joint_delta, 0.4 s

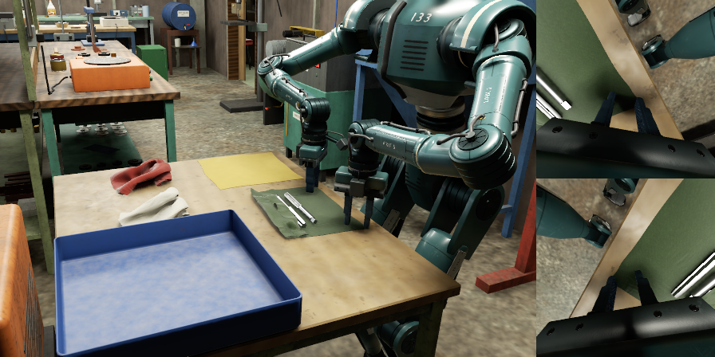R joints 57 40 -97 126 53 -83 -45, 272 -115 13, -1 0 -100, 70 71 -1, 33. L joints 55 40 -95 126 51 -84 -46, 276 114 13, 1 0 -100, -70 71 -1, 34. Torso joints 434. Base. Camera 873 958 518, -37 -85 -37, -92 40 2

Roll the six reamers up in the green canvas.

R498499497497496501499496 L499500499495498504496496 B500500500
